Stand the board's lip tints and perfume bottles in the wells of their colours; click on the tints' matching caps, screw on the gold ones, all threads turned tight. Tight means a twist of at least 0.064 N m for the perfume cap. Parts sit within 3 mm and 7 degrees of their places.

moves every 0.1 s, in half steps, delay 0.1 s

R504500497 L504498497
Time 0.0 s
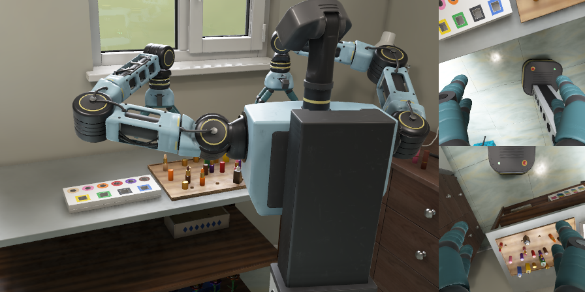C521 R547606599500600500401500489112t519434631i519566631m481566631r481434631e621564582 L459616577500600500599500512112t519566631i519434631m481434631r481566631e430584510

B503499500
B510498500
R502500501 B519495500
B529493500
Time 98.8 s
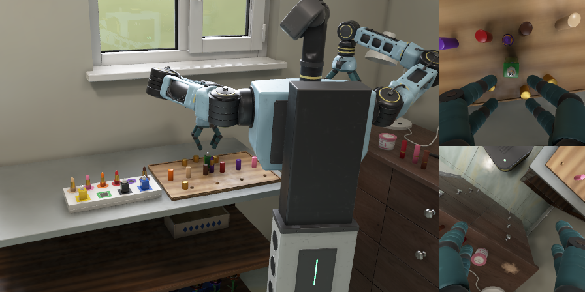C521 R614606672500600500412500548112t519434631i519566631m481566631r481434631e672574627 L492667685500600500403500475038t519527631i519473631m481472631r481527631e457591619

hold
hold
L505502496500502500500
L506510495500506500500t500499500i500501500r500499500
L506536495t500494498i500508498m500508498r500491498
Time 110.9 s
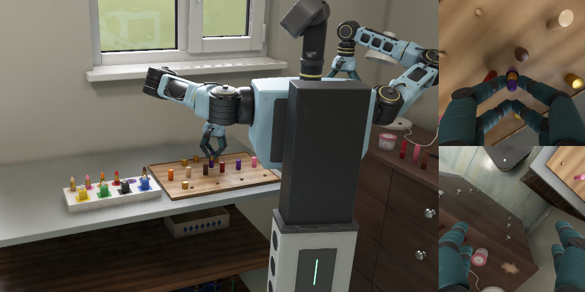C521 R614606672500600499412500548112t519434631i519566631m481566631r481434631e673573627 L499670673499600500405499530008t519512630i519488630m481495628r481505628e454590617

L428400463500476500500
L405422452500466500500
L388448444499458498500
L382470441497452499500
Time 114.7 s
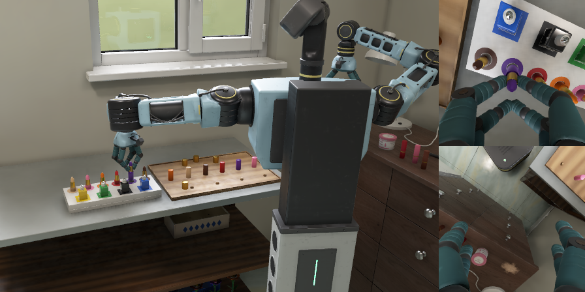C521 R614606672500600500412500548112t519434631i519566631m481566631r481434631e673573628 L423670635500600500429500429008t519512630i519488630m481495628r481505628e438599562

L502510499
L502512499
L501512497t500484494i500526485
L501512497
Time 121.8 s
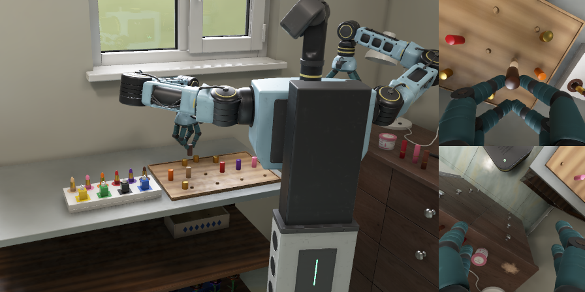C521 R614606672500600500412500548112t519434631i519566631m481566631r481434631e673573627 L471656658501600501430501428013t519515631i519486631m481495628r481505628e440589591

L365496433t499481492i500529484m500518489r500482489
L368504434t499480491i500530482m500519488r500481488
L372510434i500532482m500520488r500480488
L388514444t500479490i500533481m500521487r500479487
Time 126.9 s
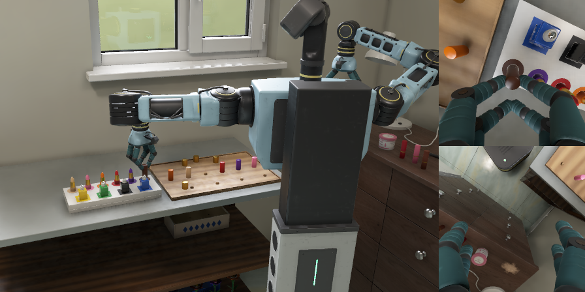C521 R614606672500600500412500548112t519434631i519566631m481566631r481434631e672573628 L435670640500600500430500428012t519515630i519487631m481495628r481505628e437597566

Lr500474480
Li500539471
Lm500525480r500475480
Lm500524480r500476480
Lt499475487m500523480
Lt499479491i500533479m500518486r500482486
L501504497t500492497i500514494m500504496r500496496
L499510498t501501500i500499500m500493501r500507501
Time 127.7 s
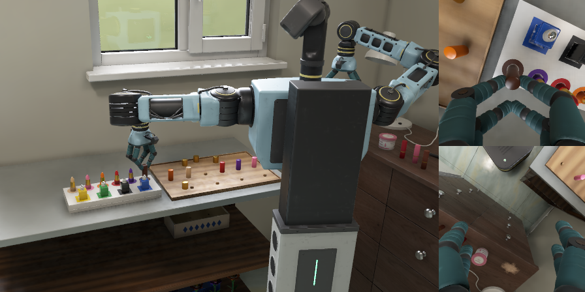C521 R614606672500600500412500548112t519434631i519566631m481566631r481434631e672573628 L435670640500600500430500428012t519515631i519487631m481495626r481505626e437597566

Lt501503500i500497500m500491502r500509502
Lt500504500i500495500m500490502r500510502
Lt500507500i500493500m500487503r500513503
Lt499505500m500489503r500511503
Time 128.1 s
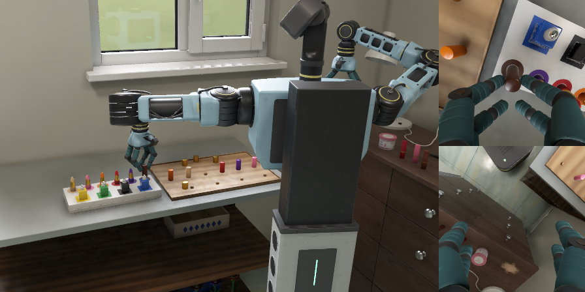C521 R614606672500600500412500548112t519434631i519566631m481566631r481434631e672573628 L434672640500600500430500428020t519519631i519483631m481486627r481514627e437597566

Lt499502500m500492503r500508503
L504498498
hold
L502496499
L502494499
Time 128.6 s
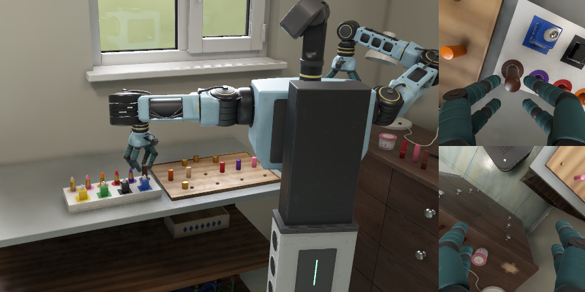C521 R614606672500600500412500548112t519434631i519566631m481566631r481434631e672573628 L434672640500600500430500428029t518523631i519478631m481476630r481523631e437597566

L501490497
L501474497m500501501
L501456497t500496501i500505500m500503501r500497501
L501456497t500489500i500512500m500511500r500490500
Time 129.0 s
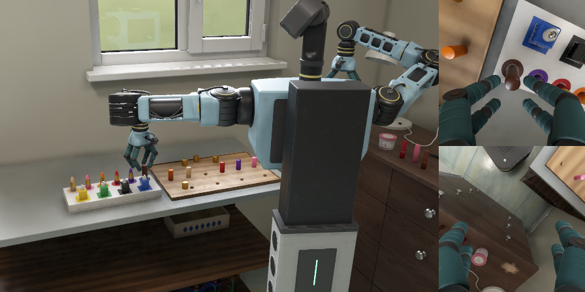C521 R614606672500600500412500548112t519434631i519566631m481566631r481434631e672573628 L434669640500600500430500428029t518522631i519478631m481477631r481524631e437596565

L501470497t500489500m500512500r500489500
Lt500494500i500505500m500506500r500490500
L501496497t500495500i500506500m500505500r500495500
L501502497t500495500i500505500m500505500r500495500
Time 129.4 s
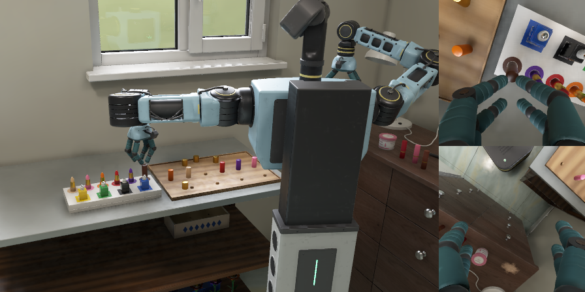C521 R614606672500600500412500548112t519434631i519566631m481566631r481434631e672573628 L434665640500600500430500428008t518512631i519488631m481486631r481514631e437596565

L501506497t500495500i500505500m500505500r500495500
L502512499t500495500i500506500m500505500r500495500
L502518499t500496500m500505500r500495500
L502520499t500498499i500503499m500503499r500498499
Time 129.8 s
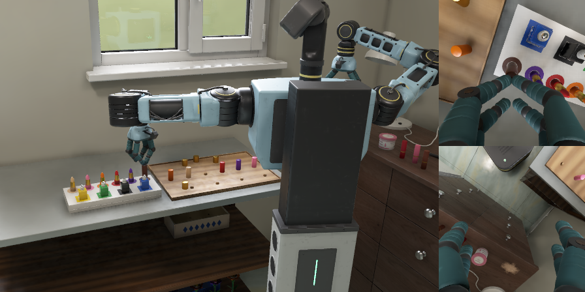C521 R614606672500600500412500548112t519434631i519566631m481566631r481434631e672573628 L434666640500600500430500428000t518507631i519492631m481491631r481508631e437596565

L499526498t500494497i500510495m500508496r500493496
L499528498
L497530499
hold
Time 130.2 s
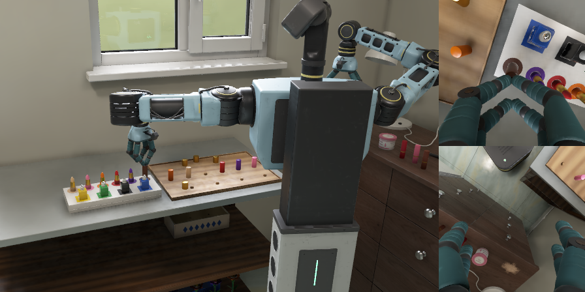C521 R615606671500600500412500548112t519434631i519566631m481566631r481434631e672573628 L435666640500600500430500428000t518507631i519492631m481494630r481506630e437596566

L496530497
hold
hold
L496510497
L496492497
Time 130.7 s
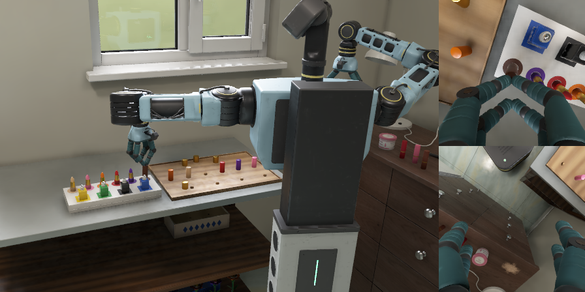C521 R615606671500600500412500548112t519434631i519566631m481566631r481434631e672573628 L435666640501600499430500429000t518507630i519492631m481494630r481506630e437596566

L497482499t500497499i500506498m500502499r500497499
L504472503t500503500i500499499m500496500r500503500
L533466513t500507501i500493501m500493501r500507501
L567466526t500507501m500493501r500507501
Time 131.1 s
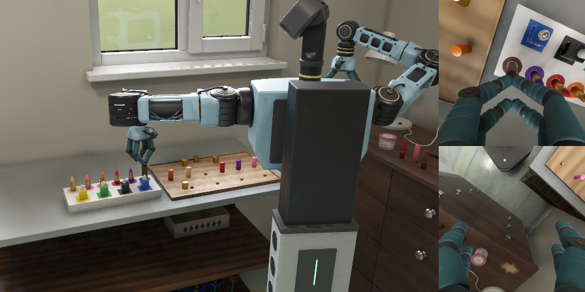C521 R614606672500600499412500548112t519434631i519566631m481566631r481434631e672573628 L434664641500600500430500428000t518508631i519492630m481492630r481508630e437596565

L597474543t500515500i500484501m500485501r500516501
L615484552i500487500m500487500
L624492557
L628496557500502500500
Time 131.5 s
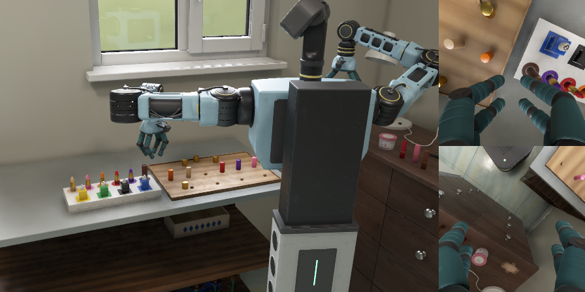C521 R614606672500600500412500548112t519434631i519566631m481566631r481434631e672573628 L447660646500600500430500428025t518521631i519480632m481480632r481520631e437595571

Re500500500 L630496556e513480598
L630498556e520480603
L628498557e530474607
L628500557e538480610
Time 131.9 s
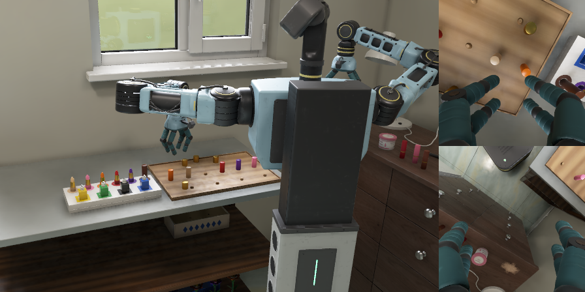C521 R614606672500600500412500548112t519434631i519566631m481566631r481434631e672573627 L467660656499600500430499429032t518524631i519476631m481476631r481525631e439592586

L626498558502502499500
L628498557
L630500556
L630500556
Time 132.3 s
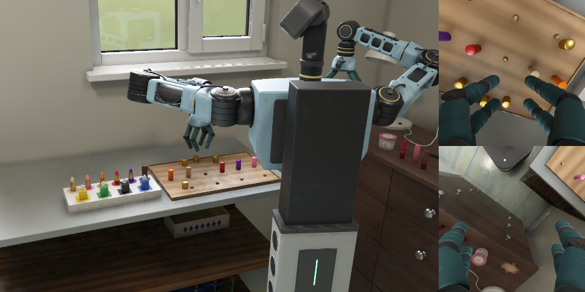C521 R614606672500600500412500548112t519434631i519566631m481566631r481434631e672573627 L490660667499600500429499429032t518524631i519476631m481476631r481525631e448589608

L629500559e582494599
L629500559501502497500
L627504560
L626512558
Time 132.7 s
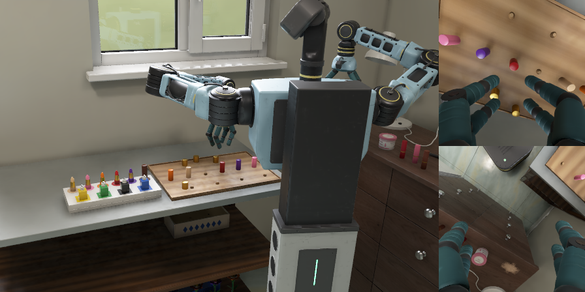C521 R614606672500600500412500548112t519434631i519566631m481566631r481434631e672573627 L508660675499600499429499430032t518524631i519476631m481476631r481525631e458589620

L620528554
L611544549e606530561
L587556539e589530544
L561560527
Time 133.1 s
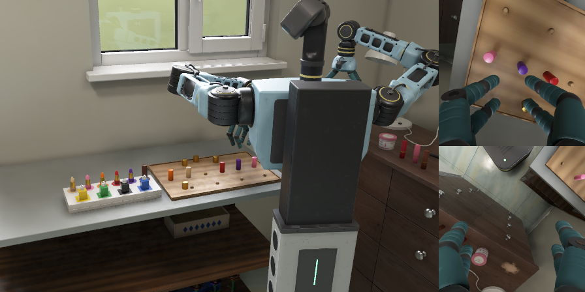C521 R614606672500600500412500548112t519434631i519566631m481566631r481434631e673573627 L528664684499600499429499430032t518524631i519476631m481476631r481525631e475592632

L534550515
L514538507
L504522503
hold
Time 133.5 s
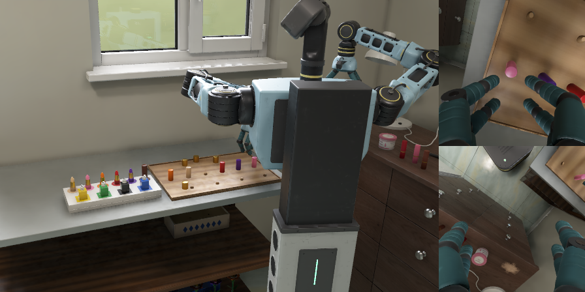C521 R615606672500600500412500548112t519434631i519566631m481566631r481434631e673573627 L536673688500600499429499430032t518524631i519476631m481476631r481525631e484596636

hold
hold
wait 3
L496498497
hold
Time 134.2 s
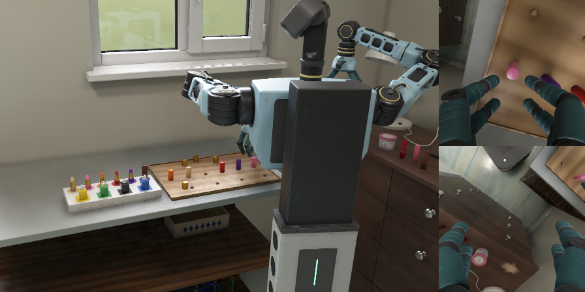C521 R614606672500600500412500548112t519434631i519566631m481566631r481434631e673573627 L536674688500600500429500430032t518524631i519476631m481476631r481525631e484597636

L496500497
L496500497
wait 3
L502502495
L506508493i500501500r500499500
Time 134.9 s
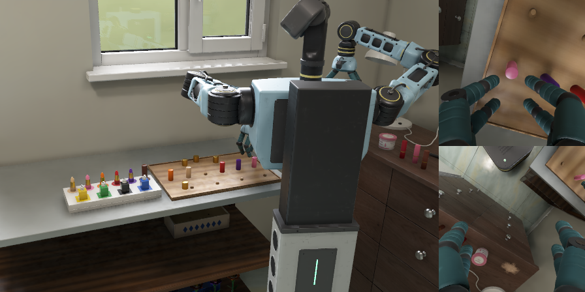C521 R614606672500600500412500548112t519434631i519566631m481566631r481434631e673573627 L536674688500600500429500430032t518524631i519476631m481476631r481525631e483597636

L506520493t500493498i500511497m500511497r500489497
L504530494t500496500i500505500m500505500r500495500
L500530496t500489500i500511500m500511500r500488500
L498526496t500490501i500508501m500508501
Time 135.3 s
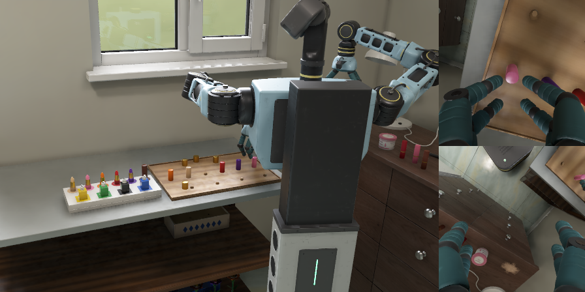C521 R615606672500600500412500548112t519434631i519566631m481566631r481434631e673573627 L537677687500600500429500430022t518520630i519482630m481481630r481519630e484598636

L499516498t500493498i500511496m500511496r500489496
Lt500486493i500525487m500522488r500478488
Lt500478487i500537475m500531479r500469478
Lt500477487r500474481
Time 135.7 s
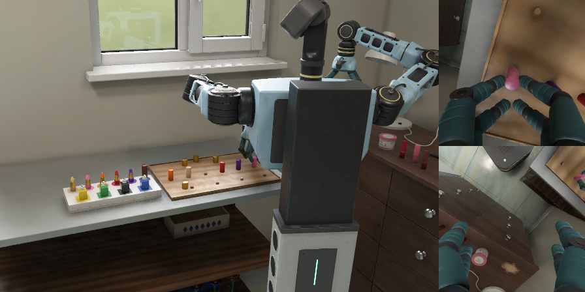C521 R615606672500600500412500548112t519434631i519566631m481566631r481434631e673573627 L537680687500600500429500430013t518515630i519486630m481494627r481505627e485600636

Lt500475487i500537476m500526482r500473482
Lr500474482
L496494497
L496462497
L494424496
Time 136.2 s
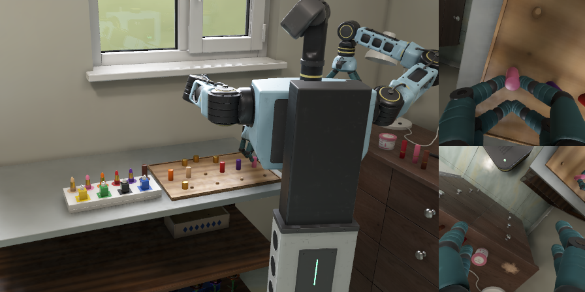C521 R615606672500600500412500548112t519434631i519566631m481566631r481434631e673573627 L537680687500600500428500430012t518515630i519486630m481495626r481505627e484599636

Re497500504 L480394490e469446490
L459386479e448436478
L428400465
L403422453
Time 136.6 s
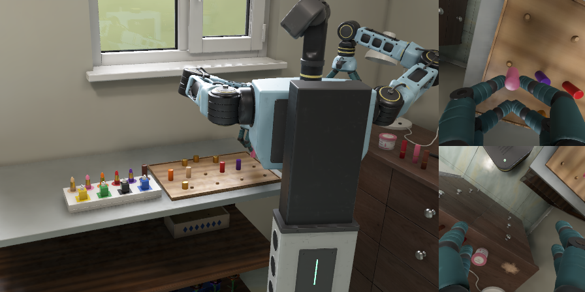C521 R615606672500600500412500548112t519434631i519566631m481566631r481434631e673573627 L534666686500600500428500430012t518515630i519486630m481495626r481505627e480593635

L383448444
L375470439
L368486436
L368494436e408498408
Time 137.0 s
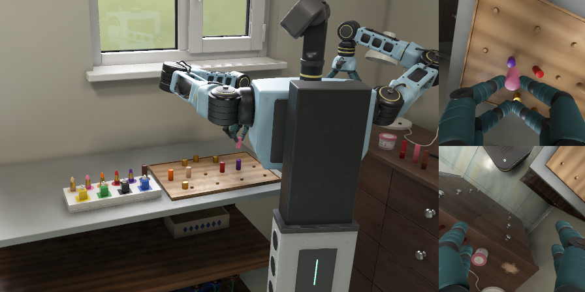C521 R614606672500600500412500548112t519434631i519566631m481566631r481434631e673573627 L518656679500600501429501430012t518515630i519486630m481495626r481505627e464587625

L367498437e418500404
L368498436
L368500434498498501500
L368500434
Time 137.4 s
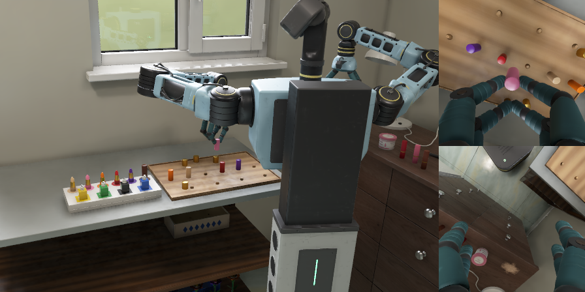C521 R614606672500600499412500548112t519434631i519566631m481566631r481434631e673573627 L494655668501600501428501430012t518515630i519486630m481495626r481505627e446588605

L366500435
L368500436
L367500437
L367500437
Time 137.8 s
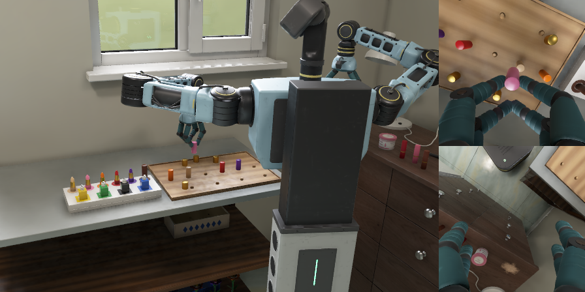C521 R614606672500600500412500548112t519434631i519566631m481566631r481434631e673573627 L473655658501600501429501430012t518515630i519486630m481495626r481505627e439591587

L367500437
L368500434499498503500
L368500434
L368500434
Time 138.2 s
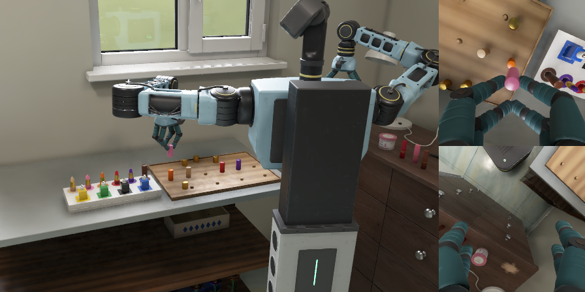C521 R614606672500600500412500548112t519434631i519566631m481566631r481434631e673573628 L451655648501600501429501429012t518515630i519486630m481495626r481505627e437594571

L368500436e507516435
L368500436e508518446
L368500436
L368500436
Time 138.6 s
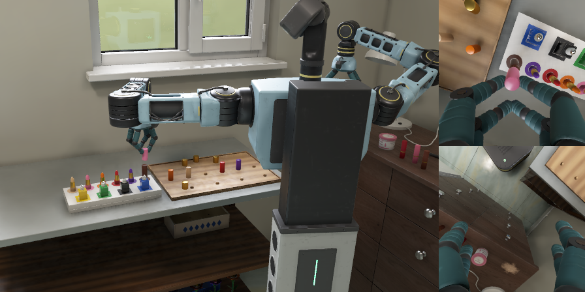C521 R614606672500600500412500548112t519434631i519566631m481566631r481434631e672573628 L430655638500600501430501429012t518515630i519486630m481495626r481505627e438597561

L368500436
L368500436
L368504436499498503500
L375508439
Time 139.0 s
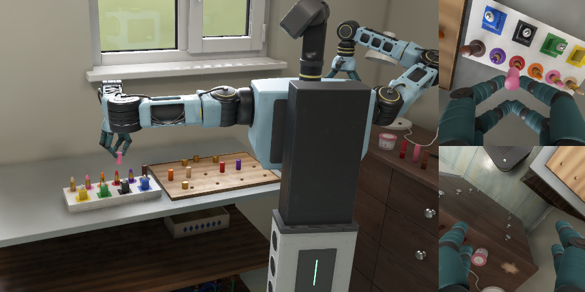C521 R614606672500600500412500548112t519434631i519566631m481566631r481434631e672573628 L409656629501600500430501429012t518515630i519486630m481495626r481505627e438597558

L391514447
L413518457
L440520471
L462518480
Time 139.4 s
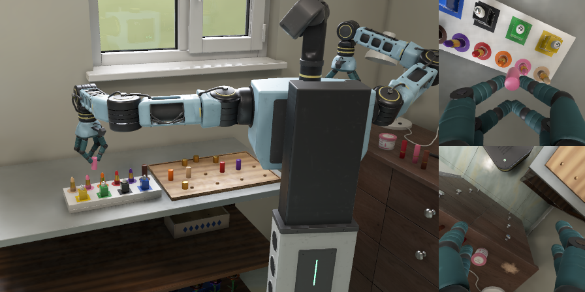C521 R614606672500600500412500548112t519434631i519566631m481566631r481434631e672573628 L392658621501600500430501428012t518515630i519486630m481495626r481505627e438597560

Lt500476488i500537475
L493506494
hold
hold
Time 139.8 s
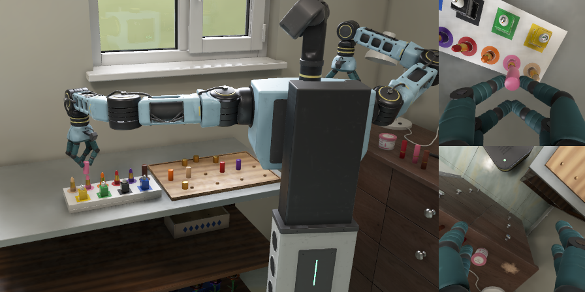C521 R614606672500600500412500548112t519434631i519566631m481566631r481434631e672573628 L388660619500600500430500428012t518515630i519486630m481495626r481505627e438597561

hold
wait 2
L505498497
L506496499
hold
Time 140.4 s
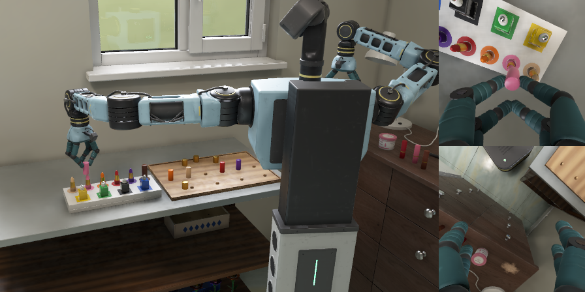C521 R614606672500600500412500548112t519434631i519566631m481566631r481434631e672573628 L389660619500600500430500428012t518515630i519486630m481495626r481505627e438597561

hold
L504498498
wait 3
L504502500
L505506502
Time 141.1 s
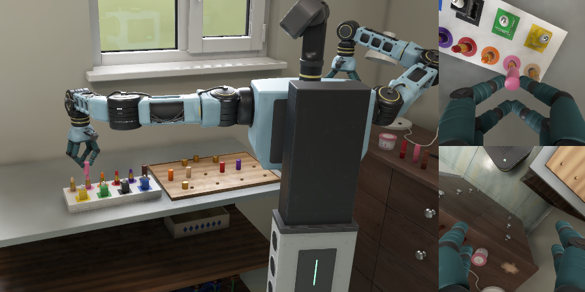C521 R614606672500600500412500548112t519434631i519566631m481566631r481434631e672573628 L389660619500600500430500428012t518515630i519486630m481495626r481505627e438597560

L505510502
L503512501
L502512499
L502512499
